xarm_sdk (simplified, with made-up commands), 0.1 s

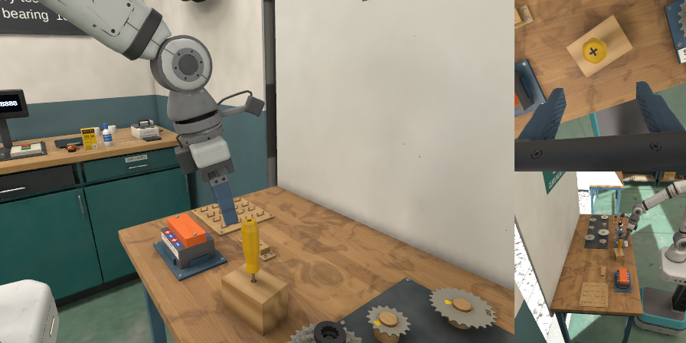R 463 25 235, 22 2 -98, -10 -99 -5, 71. Camera 319 -433 446, 39 87 -31, 91 -42 -3
arm.set_servo_cartesian([463.1, 25.1, 235.4, -177.2, -12.3, -6.6])
arm.set_gripper_position(547)

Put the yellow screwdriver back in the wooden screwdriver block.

arm.set_servo_cartesian([430.0, 22.8, 234.5, -175.6, -22.4, -7.1])
arm.set_gripper_position(697)
